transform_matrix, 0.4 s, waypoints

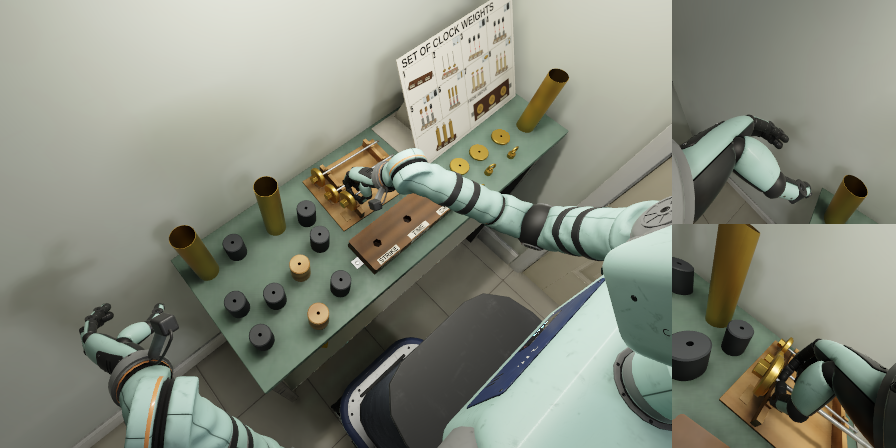R 512 -116 78, 0 20 -98, 100 -1 0, 0, tips 14 31 90, 16 43 92, 5 38 53. L 468 353 322, 63 -44 -64, -57 -82 0, 58, tips 13 -4 104, 20 -74 106, 6 -74 105. Base. Camera 186 235 866, 34 -31 -89, -65 -76 2
right matrix: 0.011 1.000 0.004 0.512 0.980 -0.012 0.197 -0.116 0.197 0.002 -0.980 0.078; gripper: 0.000; thumb: 0.014 0.031 0.090; index: 0.016 0.043 0.092; middle: 0.005 0.038 0.053
left matrix: 0.525 -0.574 0.629 0.468 -0.372 -0.819 -0.437 0.353 0.765 -0.004 -0.644 0.322; gripper: 0.058; thumb: 0.013 -0.004 0.104; index: 0.020 -0.074 0.106; middle: 0.006 -0.074 0.105
base: 0.000 0.000 0.000

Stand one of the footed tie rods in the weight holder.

right matrix: -0.109 0.993 0.048 0.505 0.993 0.111 -0.045 -0.113 -0.050 0.043 -0.998 0.092; thumb: 0.016 0.045 0.082; index: 0.019 0.031 0.082
left matrix: 0.525 -0.574 0.629 0.468 -0.372 -0.819 -0.437 0.353 0.766 -0.004 -0.643 0.322; index: 0.020 -0.075 0.106; middle: 0.006 -0.075 0.105
